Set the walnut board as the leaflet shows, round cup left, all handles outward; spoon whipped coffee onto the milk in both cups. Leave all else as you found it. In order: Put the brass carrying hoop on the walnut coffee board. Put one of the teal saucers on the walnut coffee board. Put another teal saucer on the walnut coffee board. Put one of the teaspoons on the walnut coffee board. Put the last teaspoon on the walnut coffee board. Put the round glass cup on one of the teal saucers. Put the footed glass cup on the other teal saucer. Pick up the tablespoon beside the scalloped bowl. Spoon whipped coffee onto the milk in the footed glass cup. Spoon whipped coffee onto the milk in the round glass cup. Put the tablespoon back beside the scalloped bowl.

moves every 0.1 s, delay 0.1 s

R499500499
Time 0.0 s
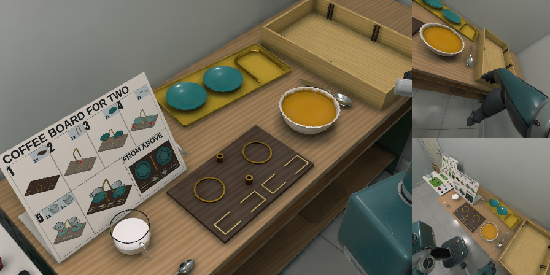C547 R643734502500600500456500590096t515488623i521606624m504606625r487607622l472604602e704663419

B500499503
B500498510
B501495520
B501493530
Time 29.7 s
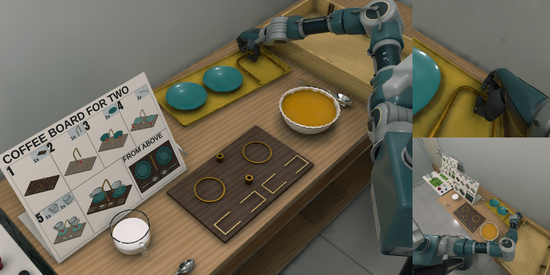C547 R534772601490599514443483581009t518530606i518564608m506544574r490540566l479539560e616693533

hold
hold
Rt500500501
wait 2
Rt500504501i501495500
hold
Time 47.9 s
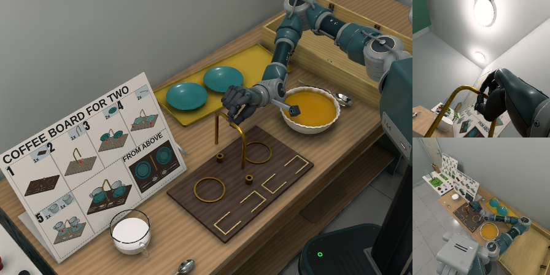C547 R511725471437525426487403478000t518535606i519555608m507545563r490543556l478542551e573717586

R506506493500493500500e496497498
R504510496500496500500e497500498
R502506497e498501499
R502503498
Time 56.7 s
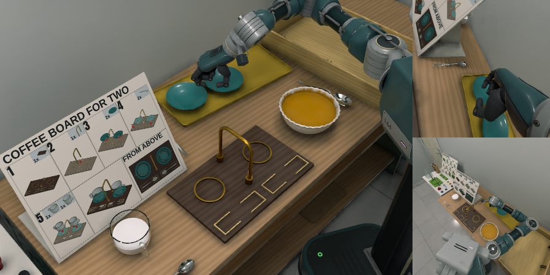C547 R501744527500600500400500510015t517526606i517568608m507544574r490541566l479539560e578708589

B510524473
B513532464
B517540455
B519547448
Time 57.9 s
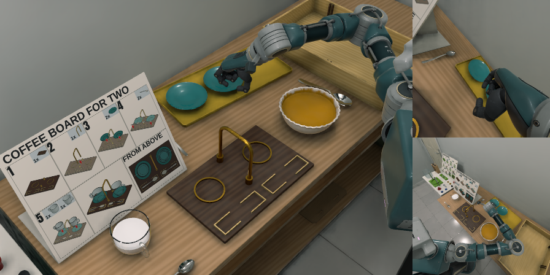C547 R518743525500600500414500552015t517526606i517568608m507544574r490541566l479539560e614708548

B529565427
B527562430
B526558434
B524553439
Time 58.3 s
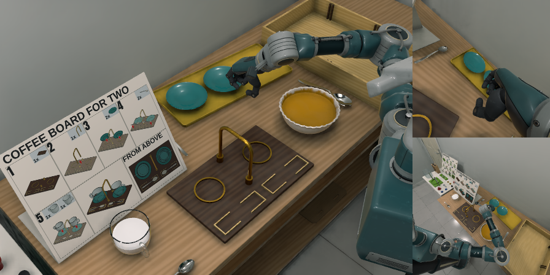C547 R525744521500600500427500569015t517526606i517568608m507544574r490541566l479539560e624708523

B521547446
B517541454
B514534462
B510526470
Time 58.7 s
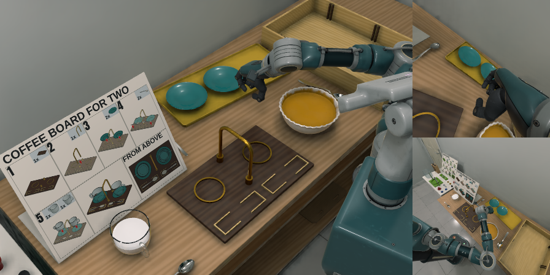C547 R530744518500600500439500579015t517526606i517568608m507544574r490541566l479539560e628708504

B507518480
B504510489
hold
hold
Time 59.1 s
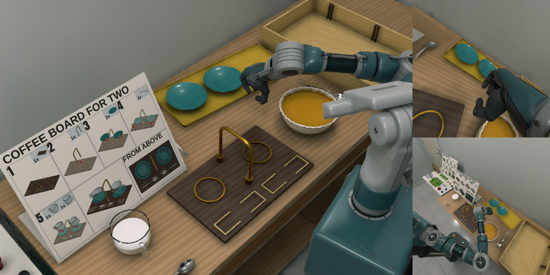C547 R532744516500600500444500583015t517526606i517568608m507544574r490541566l479539560e629708496

hold
hold
hold
Rt500499502i500502501m500500501
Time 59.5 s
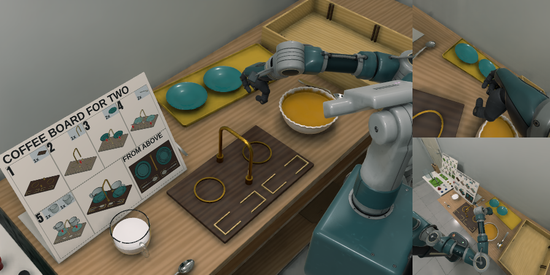C547 R532744517500600500444500583015t517526606i517568608m507544574r490541566l479539560e629708496

Rt500489511i499514505m499504512r500499505l500500501
Rt500468516i500536509m497527535r498509529l501500515
Rt498449505i502550501m497565538r495543547l497521540
Rt498450490i505542496m499579521r494580535l490561540
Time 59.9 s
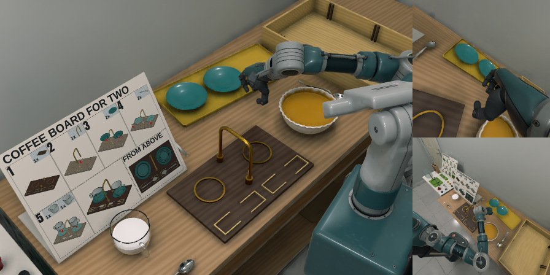C547 R532744516500600500444500583036t517515617i516583614m505548589r490540575l479538563e628708496

Rt497468486i505527491m500558502r496575512l489584508
Rt499486489i503513494m501526494r502550491l491565486
Rm500510495l499527483
Rr503509495l502507492
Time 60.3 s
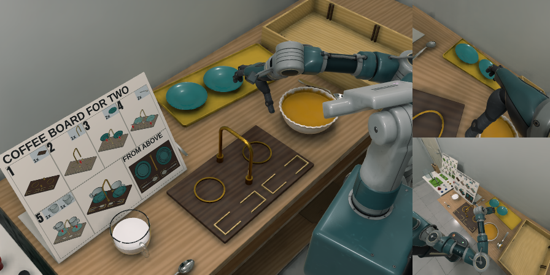C547 R532744516500600500444500583096t514466609i521628609m504625611r485621609l468616593e628708496

R498501505500502500500l502504495
R493505517500505500500
R486509531500509500500
R481513541500512500500
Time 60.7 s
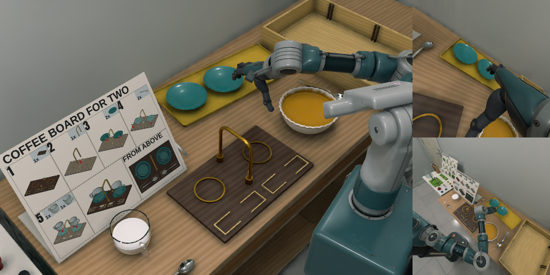C547 R531744519500600500447500585096t515464606i521630607m504630608r488630605l469625583e627708497

R479515545500513500500
R479516547501512500500
R479514547501511500500
R479513548501510500500
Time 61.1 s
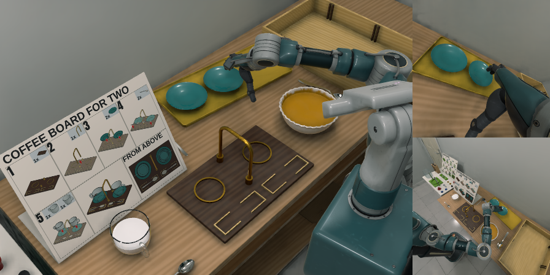C547 R522750538500600499462501593096t515464606i521630607m504630608r488630604l469625583e614711501

R479511548501509501500e462502505
R480512546501507501500
R484512538502505500500
R489516525502503500500
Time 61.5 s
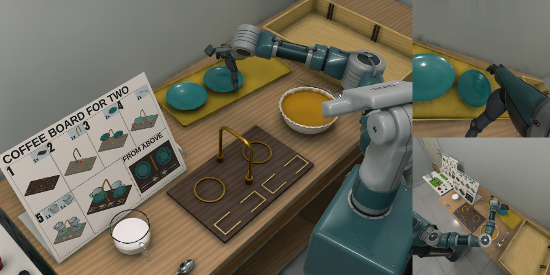C547 R514756558500600499474501597096t515464606i521630607m504630608r488630604l469625583e599712503

R495513512
R499506504
hold
hold
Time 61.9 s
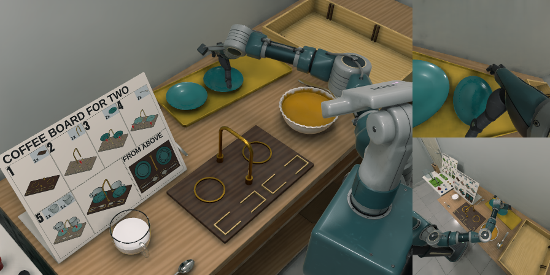C547 R511761565500600500477500597096t515464606i521630607m504630608r488630604l469625583e592714503

hold
hold
R500499498
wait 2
R500508498
R499517497
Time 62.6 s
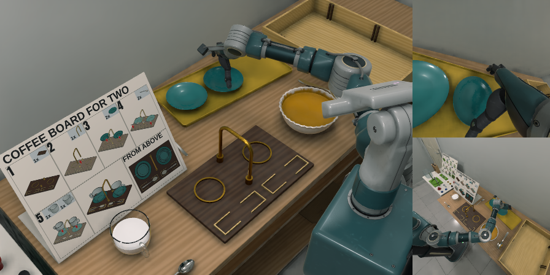C547 R511761565500600500477500597096t515464606i521630607m504630608r488630604l469625583e592714503

R499521497
R500516498
R501509498
hold
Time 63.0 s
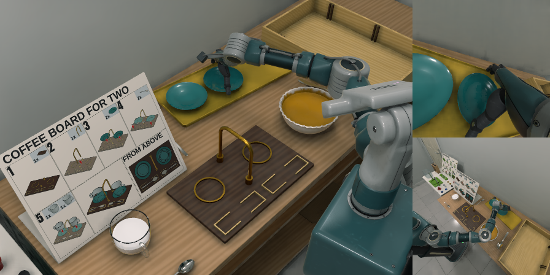C547 R511768565500600500477500597096t515464606i521630607m504630608r488630604l469625583e592717502

hold
hold
Rt500505505i500493506m500495505r500495505l501496505
Rt500511509i500487510m500489509r500489509l503491510
Rt500511509i500486510m500488510r500488510l502491510
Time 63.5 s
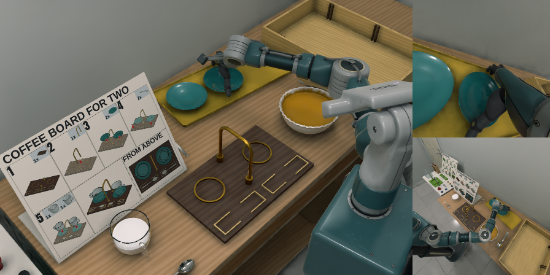C547 R511769565500600500477500597096t515466609i521627610m504628611r488628607l470623586e592718502

Rt500509507i500488509m500488509r500488509l501491509
Rt501498500i499500500m500495504r500495504l500496504
Rt500496496i499497500m500500499r500495503l500495504
Rt500501499i499495501m500500498r500498501
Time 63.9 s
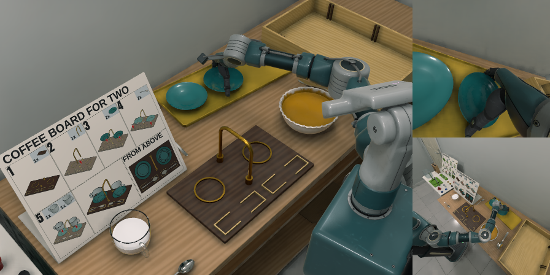C547 R511768565500600501477499597096t515472614i521619617m504617620r488616617l471614596e592717502

Rt500508503i500493503m500498499r500498501
Rt500510505i500494503
Rt500508504i500493503m500496501r500497501l500499501
Rt499508504i500489505m500493503r500495502l500496503
